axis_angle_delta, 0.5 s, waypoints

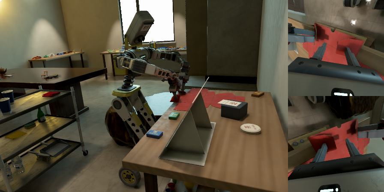R 396 -45 53, 1 57 -82, 1 82 57, 60. L 397 78 53, -1 -57 -82, 1 82 -57, 60. Base. Camera 872 -1549 537, -43 85 -30, 90 43 -8

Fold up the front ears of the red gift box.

right position: 4.3 -3.8 9.6; rotation: -1.00 -0.09 -0.02 6.0
left position: 4.4 3.7 9.6; rotation: 1.00 -0.08 0.02 5.7
base: 0.0 0.0 0.0
